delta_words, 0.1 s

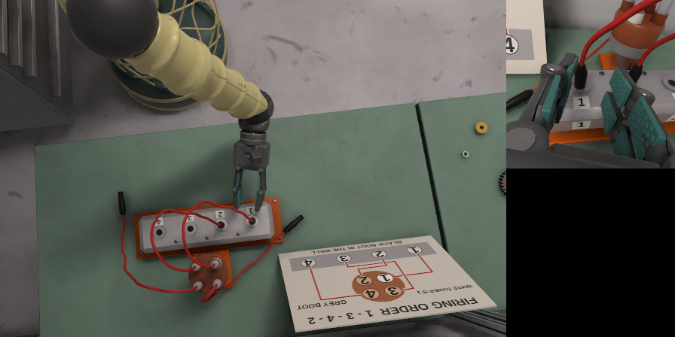R -9 1049 109, -7 39 -92, -98 14 13, 38. Camera 1175, 0 98 18, 100 0 0

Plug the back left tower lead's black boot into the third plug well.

R right 23 tipaway 8 cw 5 tipright 3
